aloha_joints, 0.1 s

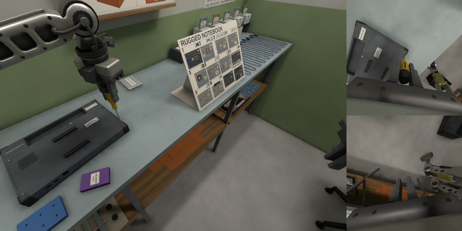R joints 79 102 -81 130 -89 87 -44, 270 -399 977, 0 0 -100, -95 31 0, 13. L joints 89 40 -80 94 -90 99 30, 475 182 1023, 0 0 -100, -40 -92 0, 21. Torso joints 433. Base. Camera 120 -2 1306, 69 -2 -72, -3 -100 0
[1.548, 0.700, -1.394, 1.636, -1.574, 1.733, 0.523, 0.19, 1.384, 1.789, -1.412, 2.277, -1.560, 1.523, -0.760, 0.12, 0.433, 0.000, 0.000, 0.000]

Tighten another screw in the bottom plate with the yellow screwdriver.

[1.546, 0.697, -1.390, 1.635, -1.581, 1.741, 1.004, 0.00, 1.384, 1.789, -1.413, 2.277, -1.560, 1.523, -0.761, 0.12, 0.433, 0.000, 0.000, 0.000]
